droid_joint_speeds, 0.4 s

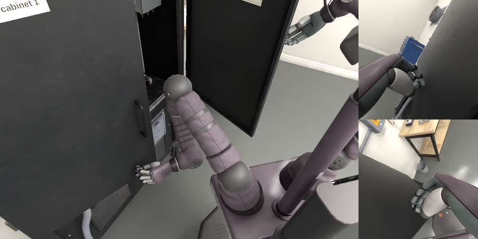R joints -51 -14 -24 94 -6 68 82, 475 -140 1317, 3 89 -45, 72 -33 -61, 0, tips 15 37 139, 22 46 141, 4 44 140, -12 46 136, -28 49 121. L joints 10 41 -17 140 72 -91 72, 285 525 871, 49 80 -34, 79 -57 -22, 0, tips 14 -52 131, 21 -38 137, 4 -43 140, -12 -46 136, -28 -49 121. Torso joints 474. Camera -303 461 1739, 69 -15 -71, -22 -97 -1

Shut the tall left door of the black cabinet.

[0.00, 0.00, 0.00, 0.00, 0.00, 0.00, 0.00, 1.00, 0.000, 0.000, 0.000, 0.000, 0.000, 0.000, 0.000, 0.000, 0.000, 0.000, 0.000, 0.000, 0.000, 0.000, 0.000, 0.02, -0.11, -0.05, -0.31, -0.21, 0.24, -0.30, 1.00, -0.004, 0.001, -0.001, 0.004, -0.004, 0.004, 0.000, 0.000, 0.000, 0.000, 0.000, 0.000, 0.000, 0.000, 0.000, 0.000]
